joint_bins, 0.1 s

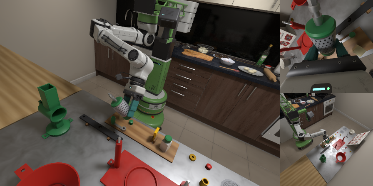R joints 18 99 -96 97 -118 71 116, 872 267 142, 59 12 -80, -36 -85 -39, 55. Torso joints 381. Base. Camera 1241 503 547, -74 -38 -56, -53 83 14

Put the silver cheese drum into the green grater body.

140 118 133 122 131 111 121 122 128 128 128 128
